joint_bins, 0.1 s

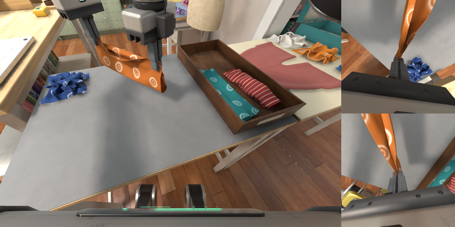R joints 110 6 -90 80 -71 95 19, 421 39 169, 0 0 -100, 83 -56 0, 3. L joints 112 30 -106 55 -72 97 -100, 569 257 169, 0 0 -100, -83 56 0, 3. Torso joints 286. Base. Head 0 53. Camera 114 0 351, 61 0 -80, 0 -100 0

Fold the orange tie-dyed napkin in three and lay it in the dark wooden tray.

128 129 128 129 128 128 128 13 128 128 128 128 128 128 128 12 128 128 128 115 128 128
